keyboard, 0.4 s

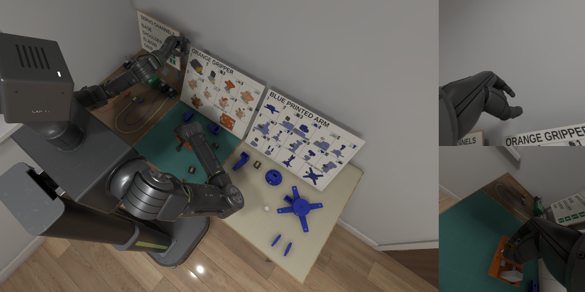R -209 952 496, 0 100 0, -70 0 72, 4, tips 13 28 104, 13 52 105, 6 37 54, -9 36 49, -18 35 44. L -152 658 759, 72 54 44, -16 74 -65, 13, tips 13 -21 105, 13 -58 106, 5 -36 62, -9 -34 55, -18 -33 50. Base. Camera 1049, -3 90 43, 100 4 0

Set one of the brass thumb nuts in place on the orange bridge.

R> d1 f5 w1 x4 L> x1
